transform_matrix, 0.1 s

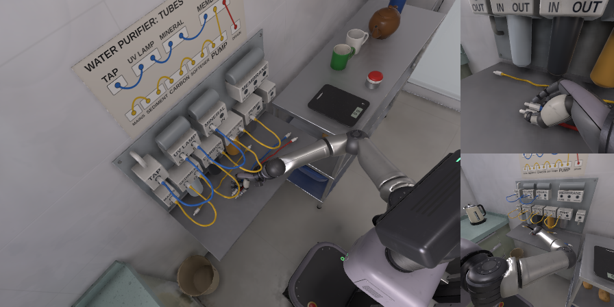R 564 42 821, 0 70 -71, 100 0 0, 11, tips 12 22 104, 13 56 105, 5 37 63, -8 34 56. Base. Camera 211 270 1786, 43 -31 -85, -75 -65 -15
matrix: 0.003 1.000 -0.001 0.564 0.713 -0.001 0.702 0.042 0.702 -0.002 -0.713 0.821; gripper: 0.011; thumb: 0.012 0.022 0.104; index: 0.013 0.056 0.105; middle: 0.005 0.037 0.063; ring: -0.008 0.034 0.056
base: 0.000 0.000 0.000

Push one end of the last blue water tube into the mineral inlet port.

matrix: 0.000 1.000 -0.004 0.563 0.712 0.003 0.702 0.042 0.702 -0.003 -0.712 0.822; gripper: 0.012; thumb: 0.012 0.023 0.104; index: 0.012 0.057 0.105
